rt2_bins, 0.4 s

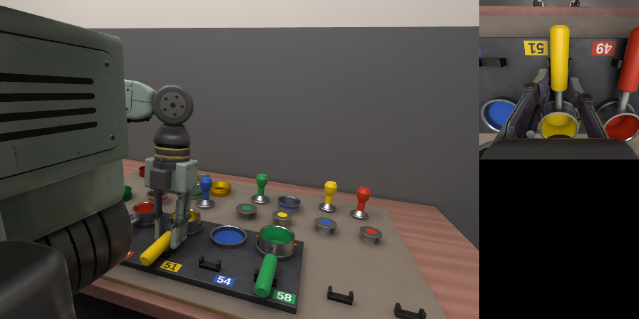R 467 25 53, -10 0 -100, -1 100 0, 29. Base. Camera 78 -225 336, 92 27 -27, 30 -95 6

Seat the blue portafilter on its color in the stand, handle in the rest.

0 128 128 132 128 128 128 189 128 128 128
